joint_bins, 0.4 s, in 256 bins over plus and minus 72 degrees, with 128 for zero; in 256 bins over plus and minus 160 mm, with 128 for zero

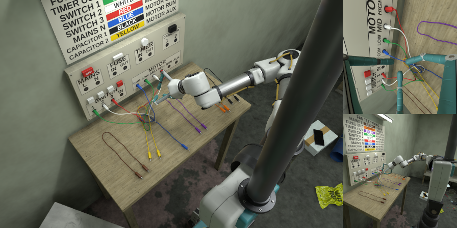R joints 96 66 -108 136 33 -61 -76, 622 -194 127, 70 14 -70, -70 32 -63, 33, tips 0 -23 168, 20 12 167, -19 12 168. Torso joints 287. Base. Camera -17 295 1036, 44 -41 -80, -66 -75 1

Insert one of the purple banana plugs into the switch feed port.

141 121 137 112 197 109 149 48 128 128 128 128 128 128 128 128 128 127 128 128 128
